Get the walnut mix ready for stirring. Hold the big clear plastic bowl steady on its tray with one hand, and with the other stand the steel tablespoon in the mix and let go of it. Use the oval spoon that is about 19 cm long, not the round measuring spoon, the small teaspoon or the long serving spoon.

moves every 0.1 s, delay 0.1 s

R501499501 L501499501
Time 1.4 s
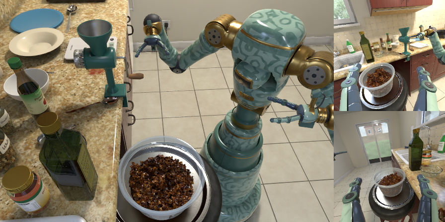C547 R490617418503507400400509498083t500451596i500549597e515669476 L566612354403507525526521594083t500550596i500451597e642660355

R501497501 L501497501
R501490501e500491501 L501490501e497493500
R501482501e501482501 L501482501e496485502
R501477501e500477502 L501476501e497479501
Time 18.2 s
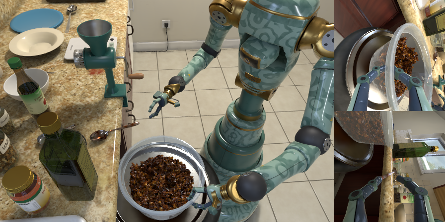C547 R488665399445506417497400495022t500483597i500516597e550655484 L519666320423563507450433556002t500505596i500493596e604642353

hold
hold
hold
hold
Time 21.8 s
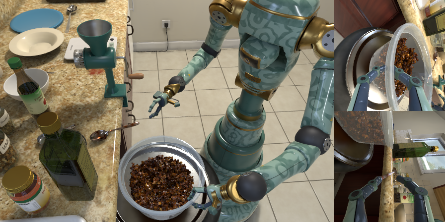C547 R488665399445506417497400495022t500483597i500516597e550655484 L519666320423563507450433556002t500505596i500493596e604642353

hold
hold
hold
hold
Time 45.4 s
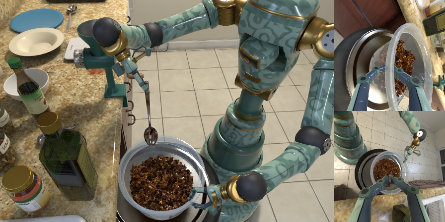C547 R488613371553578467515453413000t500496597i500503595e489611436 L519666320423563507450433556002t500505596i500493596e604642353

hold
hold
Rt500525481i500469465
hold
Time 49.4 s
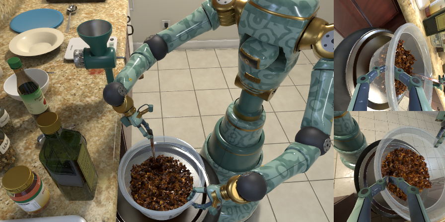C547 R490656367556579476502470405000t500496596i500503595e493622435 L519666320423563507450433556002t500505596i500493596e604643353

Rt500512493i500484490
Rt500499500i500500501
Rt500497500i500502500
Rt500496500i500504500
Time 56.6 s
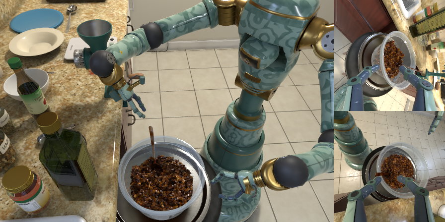C547 R485632369556579476502470405024t500482597i500517597e489611435 L534645318423563507451433556030t500520596i500480597e617639349

hold
hold
hold
hold
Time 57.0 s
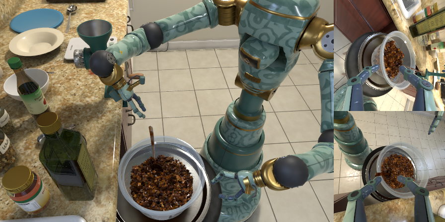C547 R485632369556579476502470405024t500482597i500517597e489611435 L534645318423563507451433556030t500520596i500480597e617639349

hold
hold
hold
hold
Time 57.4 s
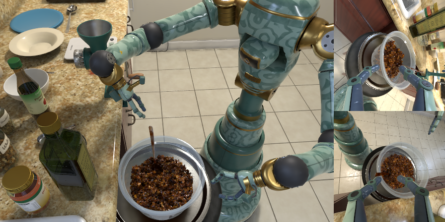C547 R485632369556579476502470405024t500482597i500517597e489611435 L534645318423563507451433556030t500520596i500480597e617639349

hold
hold
hold
hold
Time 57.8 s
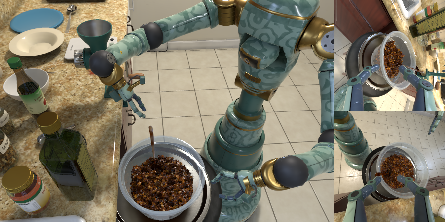C547 R485632369556579476502470405024t500482597i500517597e489611435 L534645318423563507451433556030t500520596i500480597e617639349

hold
hold
hold
hold
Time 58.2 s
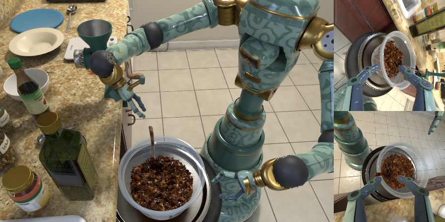C547 R485632369556579476502470405024t500482597i500517597e489611435 L534645318423563507451433556030t500520596i500480597e617639349

hold
hold
hold
hold
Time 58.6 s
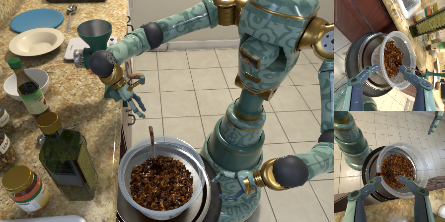C547 R485632369556579476502470405024t500482597i500517597e489611435 L534645318423563507451433556030t500520596i500480597e617639349

hold
hold
hold
hold
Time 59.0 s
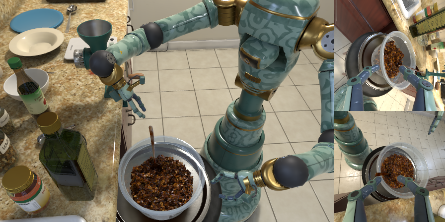C547 R485632369556579476502470405024t500482597i500517597e489611435 L534645318423563507451433556030t500520596i500480597e617639349

hold
hold
hold
hold
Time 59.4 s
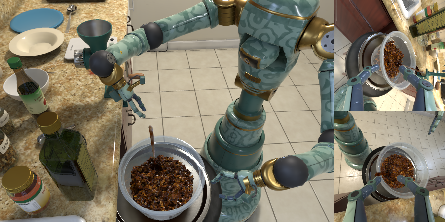C547 R485632369556579476502470405024t500482597i500517597e489611435 L534645318423563507451433556030t500520596i500480597e617639349

hold
hold
hold
hold
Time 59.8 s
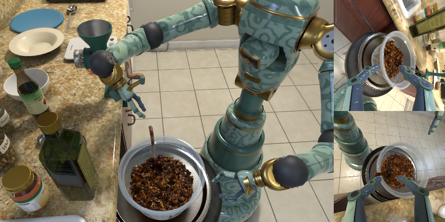C547 R485632369556579476502470405024t500482597i500517597e489611435 L534645318423563507451433556030t500520596i500480597e617639349

hold
hold
hold
hold
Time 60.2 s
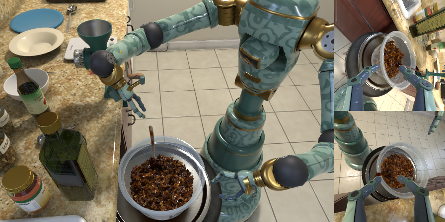C547 R485632369556579476502470405024t500482597i500517597e489611435 L534645318423563507451433556030t500520596i500480597e617639349

hold
hold
hold
hold
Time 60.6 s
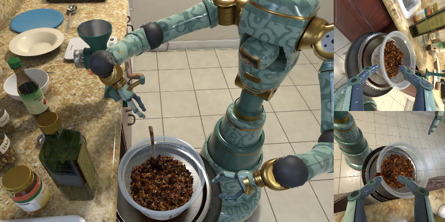C547 R485632369556579476502470405024t500482597i500517597e489611435 L534645318423563507451433556030t500520596i500480597e617639349

hold
hold
hold
hold
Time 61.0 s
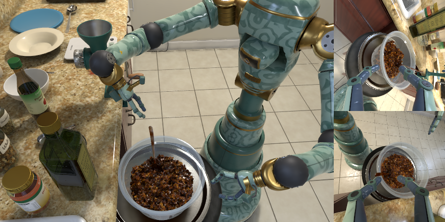C547 R485632369556579476502470405024t500482597i500517597e489611435 L534645318423563507451433556030t500520596i500480597e617639349

hold
hold
hold
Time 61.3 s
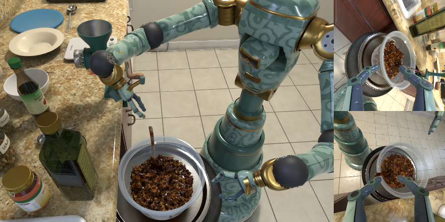C547 R485632369556579476502470405024t500482597i500517597e489611435 L534645318423563507451433556030t500520596i500480597e617639349

hold
hold
hold
hold
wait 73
done
